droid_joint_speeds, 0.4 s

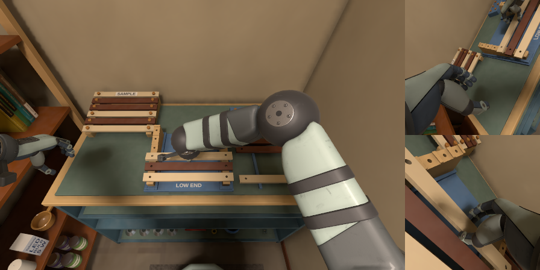R joints 113 -11 51 88 53 12 8, 528 53 100, -1 -1 -100, 100 2 -1, 25, tips 13 20 104, 20 58 105, 5 58 105, -9 36 47. L joints 170 17 -46 125 -32 -18 -53, 396 380 257, 1 -1 -100, -94 34 -1, 45, tips 13 -11 104, 18 -68 105, 3 -68 106, -11 -68 102. Torso joints 740. Base. Head 0 49. Camera 132 3 671, 66 0 -75, 0 -100 0

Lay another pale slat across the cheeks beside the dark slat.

[-0.02, -0.03, -0.03, 0.00, -0.01, 0.11, 0.04, 0.87, 0.000, 0.000, 0.000, 0.000, 0.000, 0.000, 0.000, 0.000, 0.000, 0.000, 0.000, 0.000, 0.00, 0.00, 0.00, 0.00, 0.00, 0.00, 0.00, 0.44, 0.000, 0.000, 0.000, 0.000, 0.000, 0.000, 0.000, 0.000, 0.000, 0.000, 0.000, 0.000, 0.000, 0.000, 0.000, 0.000, 0.00, 0.00]
